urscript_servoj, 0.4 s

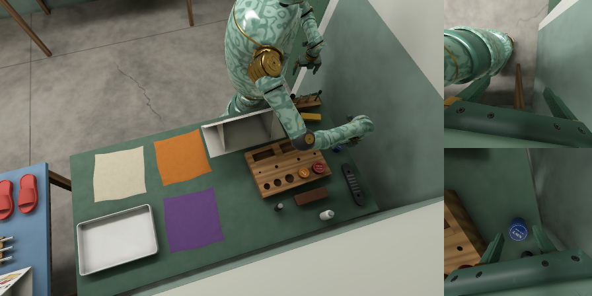R joints 62 39 -70 82 -146 101 -113, 513 -251 855, -1 1 -100, 85 52 0, 60. L joints 26 40 -61 135 86 -132 53, 255 154 847, 0 0 -100, 93 36 0, 110. Torso joints 361. Base. Camera 106 -910 2000, -12 37 -92, 95 31 0
servoj([1.0900, 0.6768, -1.2286, 1.4311, -2.5429, 1.7691, -1.9669]) # right
rq_move(116) # right
servoj([0.4552, 0.6945, -1.0697, 2.3504, 1.5024, -2.3033, 0.9250]) # left
rq_move(0) # left
set_torso([0.361])
set_base([0.000, 0.000, 0.0000])

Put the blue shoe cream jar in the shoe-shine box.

servoj([1.0645, 0.6597, -1.2299, 1.3947, -2.5451, 1.7255, -1.9631]) # right
